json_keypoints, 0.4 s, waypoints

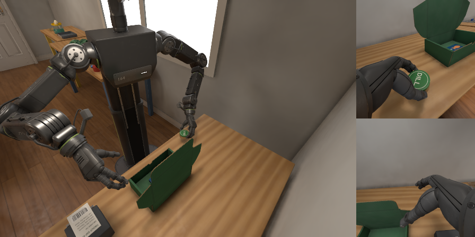R 553 -244 1152, 13 66 -74, 98 -20 0, 81, tips 13 -11 103, 20 89 104, 5 90 105, -8 34 56, -18 33 51. L 335 172 860, 1 -56 -83, -100 -2 0, 50, tips 13 -7 105, 20 -69 105, 5 -70 105, -8 -34 51, -17 -33 46. Base. Camera 853 -274 1563, -60 46 -65, 59 81 3
{"right": {"points": [537.2, -323.1, 1241.1, 503.8, -234.1, 1152.3, 602.4, -254.2, 1152.1], "thumb": [12.6, -10.6, 103.2], "index": [19.8, 88.9, 104.3], "middle": [5.2, 89.6, 105.3], "ring": [-8.5, 33.7, 55.6], "little": [-18.3, 33.0, 50.5]}, "left": {"points": [333.7, 238.7, 959.3, 300.1, 171.0, 859.7, 370.3, 172.4, 859.9], "thumb": [12.7, -6.6, 104.8], "index": [20.0, -69.3, 105.2], "middle": [5.2, -69.5, 105.1], "ring": [-8.2, -33.7, 51.4], "little": [-17.3, -33.0, 46.5]}, "base": [0.0, 0.0, 0.000]}

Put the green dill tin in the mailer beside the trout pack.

{"right": {"points": [537.4, -323.2, 1241.1, 504.0, -234.2, 1152.3, 602.5, -254.3, 1152.0], "thumb": [12.5, -10.3, 103.3], "index": [19.9, 89.0, 104.3], "middle": [4.8, 89.6, 105.3], "ring": [-8.8, 33.7, 56.0], "little": [-18.2, 33.0, 50.5]}, "left": {"points": [333.3, 238.3, 1039.8, 307.0, 170.5, 940.4, 362.2, 171.4, 940.5], "thumb": [13.1, -21.5, 103.8], "index": [19.4, -62.4, 104.6], "middle": [5.0, -60.9, 103.4], "ring": [-8.2, -33.7, 49.8], "little": [-17.3, -33.0, 44.2]}, "base": [0.0, -0.2, 0.000]}
